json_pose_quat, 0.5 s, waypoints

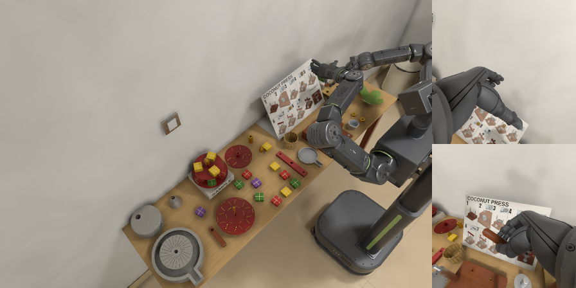R 529 -141 1070, 0 64 -77, 100 -1 -1, 11, tips 12 25 104, 20 48 105, 5 50 105, -8 36 47, -18 35 42. L 506 -8 1315, 60 -73 -33, -77 -64 1, 81, tips 13 10 103, 18 -89 104, 3 -90 105, -11 -90 102, -24 -88 86. Base. Camera -45 990 2257, 49 -31 -81, -66 -74 -11
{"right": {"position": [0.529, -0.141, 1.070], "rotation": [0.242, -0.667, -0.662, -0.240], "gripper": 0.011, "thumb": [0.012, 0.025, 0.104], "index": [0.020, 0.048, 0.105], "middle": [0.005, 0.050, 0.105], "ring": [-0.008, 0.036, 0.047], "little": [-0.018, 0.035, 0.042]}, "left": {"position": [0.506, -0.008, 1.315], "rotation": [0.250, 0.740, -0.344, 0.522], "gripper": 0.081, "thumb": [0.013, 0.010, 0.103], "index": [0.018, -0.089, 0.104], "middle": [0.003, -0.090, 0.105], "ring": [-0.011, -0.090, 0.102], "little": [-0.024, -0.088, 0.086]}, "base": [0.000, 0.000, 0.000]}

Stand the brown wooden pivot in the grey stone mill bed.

{"right": {"rotation": [0.243, -0.669, -0.661, -0.239], "gripper": 0.000, "thumb": [0.013, 0.038, 0.100], "index": [0.018, 0.041, 0.103], "middle": [0.004, 0.043, 0.102], "ring": [-0.008, 0.035, 0.048], "little": [-0.018, 0.034, 0.043]}, "left": {"position": [0.507, -0.009, 1.314]}, "base": [0.001, 0.094, -0.002]}
